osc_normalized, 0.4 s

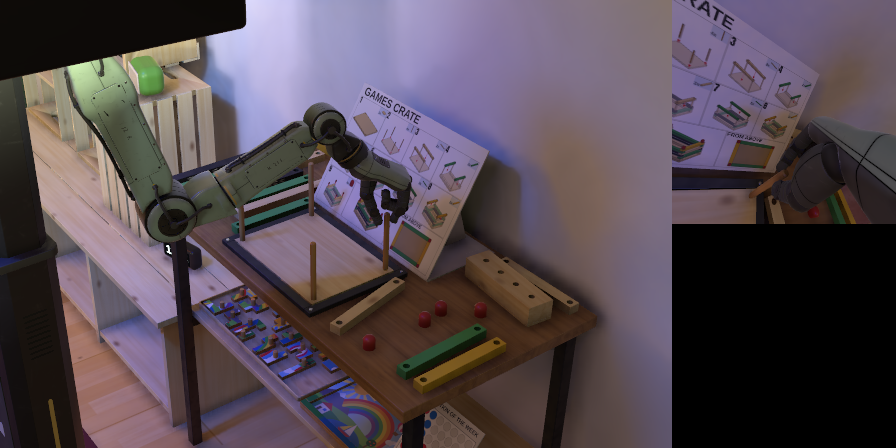R 622 -155 145, 2 -1 -100, 86 -51 2, 5, tips 18 39 149, 24 72 151, 8 54 79, -13 50 71. Base. Camera -604 -1616 1289, 51 68 -52, 80 -60 0

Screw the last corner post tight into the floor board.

[0.000, 0.000, 0.000, 0.000, 0.000, 0.000, 1.00, -0.032, 0.059, 0.001, 0.034, -0.057, -0.006, 0.000, 0.000, 0.008, 0.000, -0.001, 0.017, 0.000, 0.000, 0.000]
